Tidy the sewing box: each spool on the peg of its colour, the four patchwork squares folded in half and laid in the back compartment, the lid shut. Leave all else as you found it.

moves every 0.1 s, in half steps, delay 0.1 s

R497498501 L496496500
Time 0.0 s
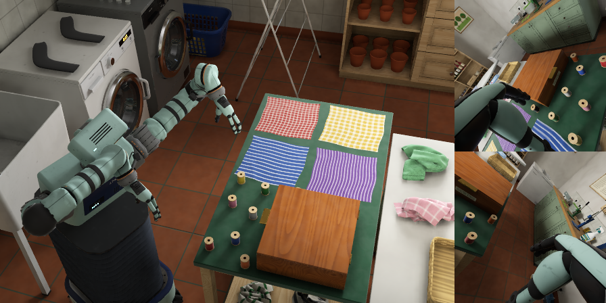C544 R419823520499600499574500433081t513490603i518589604m503590605e355779477 L482815608500600500426500567080t513510603i518411604m503410605e449823673

B502503495
L497496501 B509509484
B517517469
R507500497 B525525455
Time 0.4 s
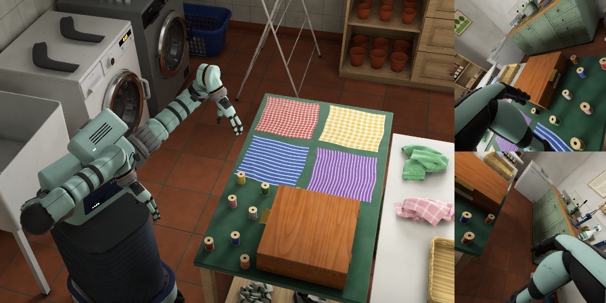C544 R419822518500600499572500431081t513490603i518589604m503590605e355779477 L485814604500600500428500570080t513510603i518411604m503410605e453823671

B531530444
B536534436
B538536432
B537535433
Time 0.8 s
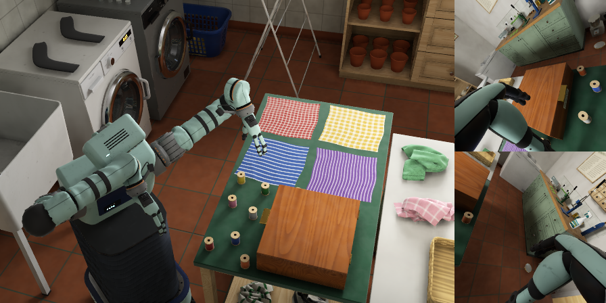C544 R427823505499600500558500419081t513490603i518589604m503590605e355779476 L508815578500600500442500582080t513510603i518411604m503410605e484823652

B534532439
B529528448
B522522459
B514514474
